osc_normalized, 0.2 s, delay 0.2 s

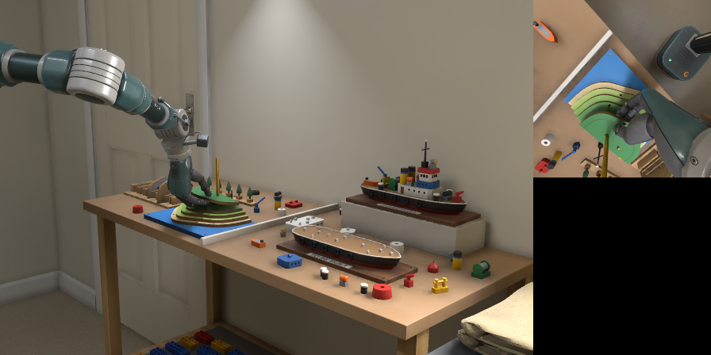R 530 -430 871, 81 -4 -59, -59 5 -81, 4, tips 16 36 124, 24 56 126, 5 53 126, -10 43 56, -22 42 51. Base. Camera -659 -1551 1279, 77 60 -21, 61 -79 0

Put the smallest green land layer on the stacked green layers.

[-0.005, 0.003, -0.001, -0.001, 0.121, -0.001, 0.84, -0.001, -0.008, 0.001, 0.001, 0.008, 0.001, 0.005, 0.017, 0.002, 0.000, 0.000, 0.000, 0.000, 0.000, 0.000, 0.000, 0.000, 0.000]
